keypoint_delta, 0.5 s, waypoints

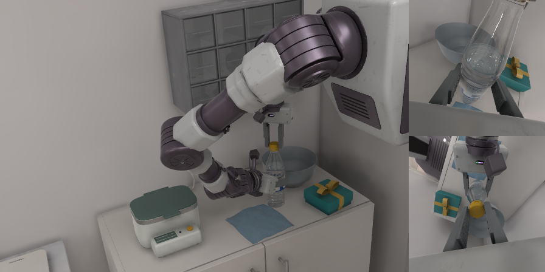R 156 601 1183, 0 100 -1, -92 0 39, 30. L 164 720 1192, 62 40 68, 74 0 -67, 56. Camera 1607, -4 42 91, 100 10 0

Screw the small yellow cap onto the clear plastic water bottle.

R500502501455501500546501501 L500499499497500504503500498
